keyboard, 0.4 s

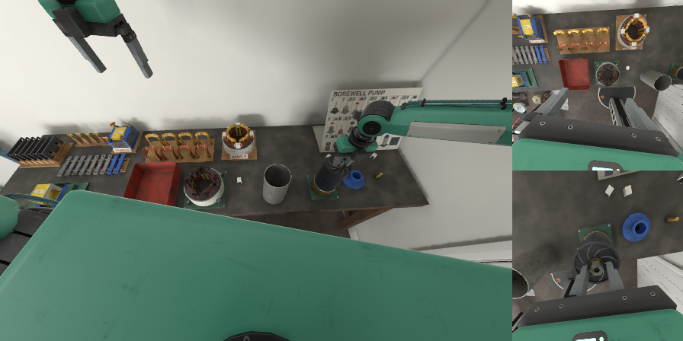R 313 524 338, 1 100 -1, 100 -1 5, 33. L -307 221 400, 0 100 0, 98 0 -18, 110. Base. Camera 746, 0 86 50, 100 0 0

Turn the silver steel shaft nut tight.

R> a1 q18
